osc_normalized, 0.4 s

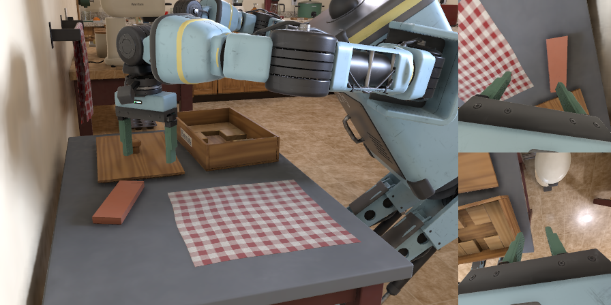R 528 -374 164, 0 1 -100, 29 -96 -1, 44. L 603 264 124, 0 0 -100, 87 -50 0, 91. Base. Camera 510 1111 416, -7 -94 -33, -100 8 0

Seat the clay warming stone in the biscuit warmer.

[0.002, -0.008, 0.000, 0.006, 0.004, 0.016, 0.20, 0.190, -0.084, -0.111, -0.003, 0.009, 0.431, -0.57, 0.000, 0.000, 0.000]
